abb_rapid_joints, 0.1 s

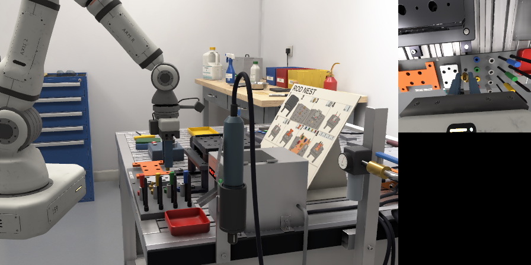R joints -9 12 128 0 39 -11, 445 59 888, 0 0 -100, 34 -94 0, 17. Torso joints 419. Camera 627 -976 1190, -9 97 -21, 100 9 -1
MoveAbsJ [-8.7,12.4,127.9,0.0,39.4,-10.9], vmax, fine, tool0;
g_MoveTo 16.7;
Set_torso [418.9];

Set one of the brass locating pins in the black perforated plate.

MoveAbsJ [-10.7,11.4,120.6,0.0,47.9,-8.9], vmax, fine, tool0;
g_MoveTo 0.0;
